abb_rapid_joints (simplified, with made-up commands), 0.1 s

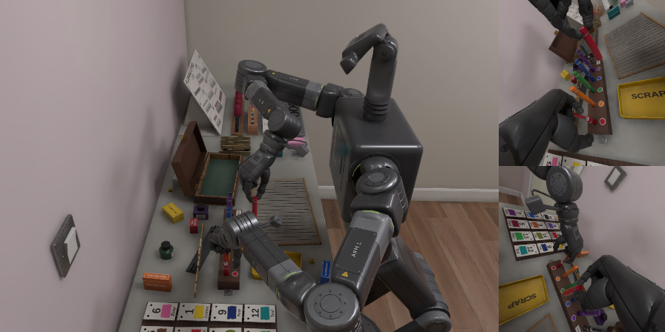R joints 101 21 -90 134 62 -79 81, 304 39 232, 0 0 -100, 81 59 0, 2, tips 16 35 124, 16 59 125, 7 45 62, -10 43 56, -22 42 51. L joints 68 65 -79 125 80 -50 -6, 365 165 118, 0 0 -100, -44 90 0, 28, tips 15 -17 124, 15 -77 126, 6 -44 74, -10 -40 66, -22 -40 59. Torso joints 313. Base. Camera 310 999 980, 1 -83 -56, -100 -2 2
T_ROB_R: MoveAbsJ [100.7,21.1,-89.9,134.2,61.8,-79.1,81.4], v10, fine, tool0;
T_ROB_R: g_MoveTo 1.7;
T_ROB_R: Set_thumb [15.5,35.4,124.5];
T_ROB_R: Set_index [16.4,59.1,124.9];
T_ROB_R: Set_middle [6.8,45.1,62.5];
T_ROB_R: Set_ring [-10.1,43.4,55.7];
T_ROB_R: Set_little [-21.9,41.8,50.6];
T_ROB_L: MoveAbsJ [68.1,65.5,-79.1,125.1,79.9,-50.4,-6.4], v10, fine, tool0;
T_ROB_L: g_MoveTo 27.7;
T_ROB_L: Set_thumb [14.7,-17.4,124.4];
T_ROB_L: Set_index [15.3,-76.6,125.8];
T_ROB_L: Set_middle [6.2,-43.6,74.2];
T_ROB_L: Set_ring [-9.8,-40.3,66.1];
T_ROB_L: Set_little [-21.5,-39.5,59.0];
Set_torso [312.9];
Set_base [0.0,0.0,0.0];

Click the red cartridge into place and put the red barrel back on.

T_ROB_R: g_MoveTo 0.0;
T_ROB_R: Set_thumb [16.5,46.7,121.2];
T_ROB_R: Set_index [17.4,49.4,121.9];
T_ROB_R: Set_middle [6.8,45.1,62.4];
T_ROB_R: Set_ring [-10.2,43.6,55.5];
T_ROB_R: Set_little [-21.5,41.8,50.6];
T_ROB_L: MoveAbsJ [67.7,65.4,-79.3,125.1,79.3,-50.0,-6.2], v30, fine, tool0;
T_ROB_L: g_MoveTo 27.5;
T_ROB_L: Set_thumb [14.8,-17.1,124.4];
T_ROB_L: Set_middle [6.4,-43.5,73.8];
T_ROB_L: Set_ring [-9.9,-40.3,65.6];
T_ROB_L: Set_little [-21.4,-39.5,58.7];
